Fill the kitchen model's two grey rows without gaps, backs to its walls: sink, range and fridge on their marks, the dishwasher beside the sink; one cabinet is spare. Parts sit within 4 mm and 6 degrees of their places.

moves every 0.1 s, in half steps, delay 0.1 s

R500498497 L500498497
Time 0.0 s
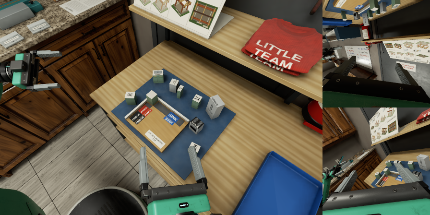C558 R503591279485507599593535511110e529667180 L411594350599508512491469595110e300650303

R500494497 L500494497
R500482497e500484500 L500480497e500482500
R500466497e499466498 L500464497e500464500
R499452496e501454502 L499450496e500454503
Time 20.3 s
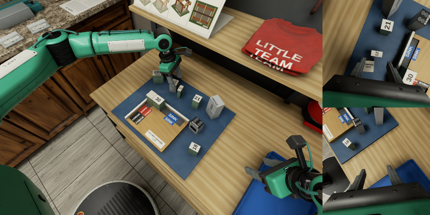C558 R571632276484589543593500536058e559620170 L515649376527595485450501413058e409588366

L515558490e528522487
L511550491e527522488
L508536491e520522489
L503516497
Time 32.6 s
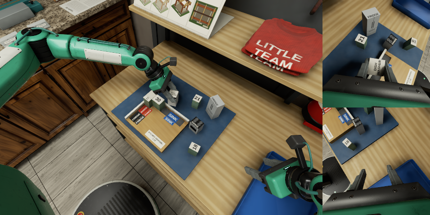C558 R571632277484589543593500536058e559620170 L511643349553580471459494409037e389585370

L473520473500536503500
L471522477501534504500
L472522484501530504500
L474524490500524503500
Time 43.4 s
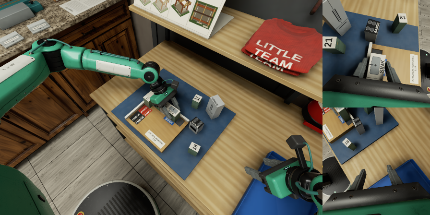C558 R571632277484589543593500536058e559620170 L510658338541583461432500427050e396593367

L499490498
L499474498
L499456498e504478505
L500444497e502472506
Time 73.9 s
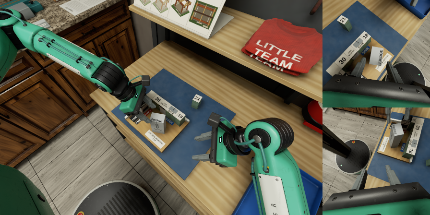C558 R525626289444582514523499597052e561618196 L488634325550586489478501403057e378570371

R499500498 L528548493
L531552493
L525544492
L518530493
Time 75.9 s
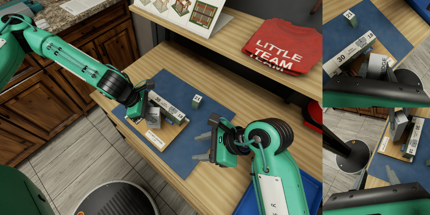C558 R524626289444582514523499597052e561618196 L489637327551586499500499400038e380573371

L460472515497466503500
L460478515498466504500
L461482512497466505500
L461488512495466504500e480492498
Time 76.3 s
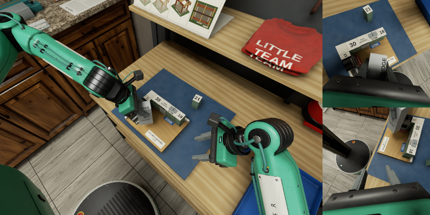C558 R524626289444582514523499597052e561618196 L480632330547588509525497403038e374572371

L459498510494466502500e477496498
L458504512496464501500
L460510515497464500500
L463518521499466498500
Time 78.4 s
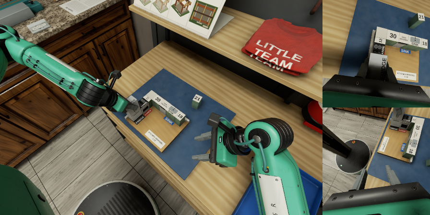C558 R524626289444582514523499597052e561618196 L465646345541585533573491432038e361580368

L500508500
L500508497505500503500
L503508495508500506500
L505508493509500508500
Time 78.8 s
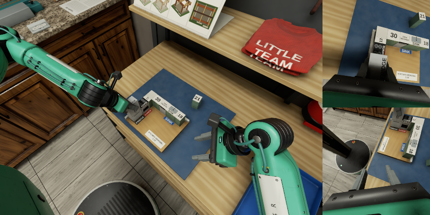C558 R524626289444582514523499597052e561618196 L465648345540585534573493432038e364581369

L505504493508500509500
L503502495505500506500
hold
hold
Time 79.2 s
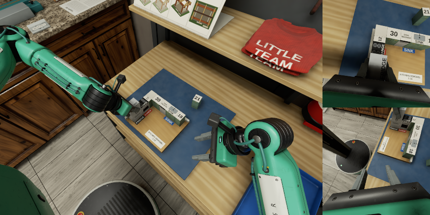C558 R524626289444582514523499597052e561618196 L466649344535586538573501432038e369581370

hold
L500498500500500500512
hold
hold
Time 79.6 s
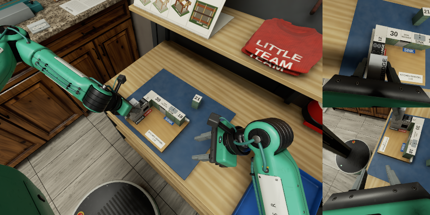C558 R524626289444582514523499597052e561618196 L466649344535586538573500432050e369581370

hold
L499490496
L500472497
L499450498
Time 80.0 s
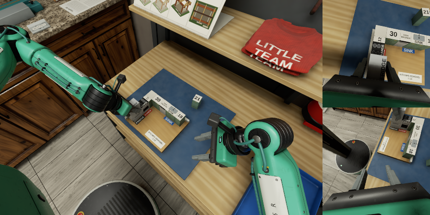C558 R524626289444582514523499597052e561618196 L467647344535585538573500432050e369580370

L499430498e497460503
L501418494498500501511
L504412489497500505500
L499416486497500505519
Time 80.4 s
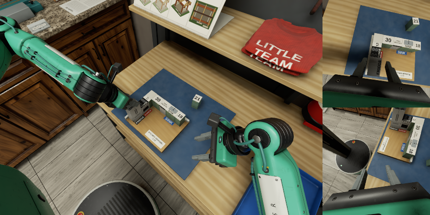C558 R524626289444582514523499597052e561618196 L467630343534586537573501432061e369572370

L493420485
L487432487502500499500e493468498
L487450490503500495500e489472496
L489470493503500495500e487486497
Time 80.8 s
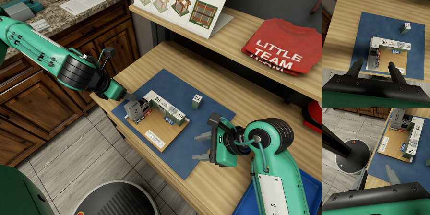C558 R524626289444582514523499597052e561618196 L465616341535586537573500432070e367565370

hold
hold
hold
hold
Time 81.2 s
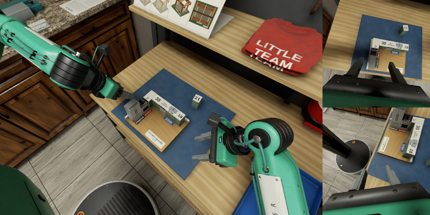C558 R524626289444582514523499597052e561618196 L464615340536585538573500432070e366564369

L499498498
hold
hold
hold
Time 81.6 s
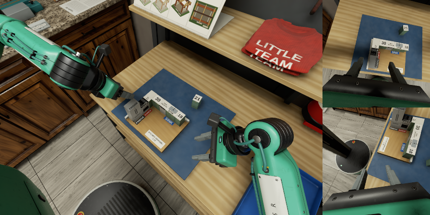C558 R524626289444582514523499597052e561618196 L464615340535586538573500432070e366564369

hold
hold
hold
hold
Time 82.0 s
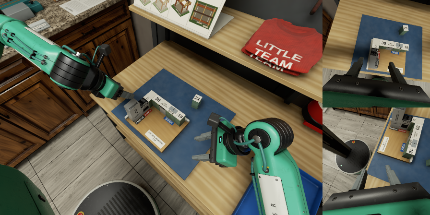C558 R524626289444582514523499597052e561618196 L464615341535585538573500432070e366564369

done
